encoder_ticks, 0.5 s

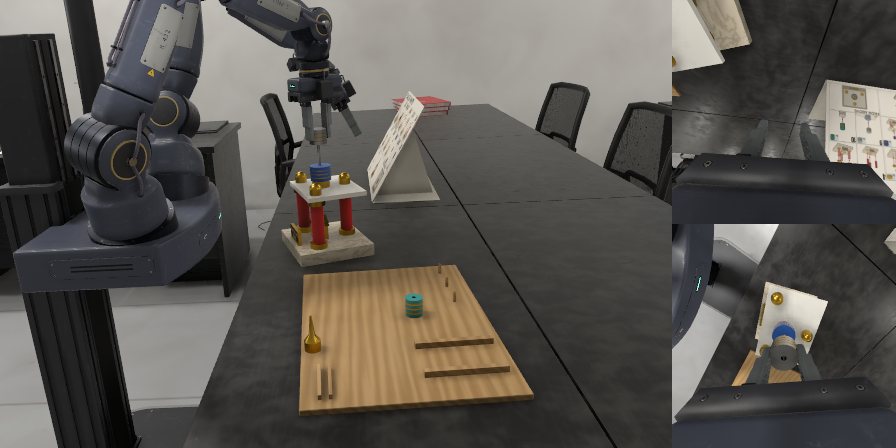R joints -51 42 -10 83 -9 69 98, 406 90 266, 0 0 -100, 79 62 1, 34. L joints -2 13 -10 111 -29 29 13, 490 301 237, 44 3 -90, -6 100 0, 46. Torso joints 504. Base. Camera 472 -1220 483, -3 95 -31, 100 1 -6
1471,2525,1935,2997,1950,2829,3168,34,2030,2192,1933,3316,1719,2378,2194,46,504,0,0,2048

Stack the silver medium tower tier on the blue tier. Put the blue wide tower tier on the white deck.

1485,2565,1931,3045,1948,2742,3168,50,2030,2192,1934,3316,1720,2378,2194,46,504,0,0,2048
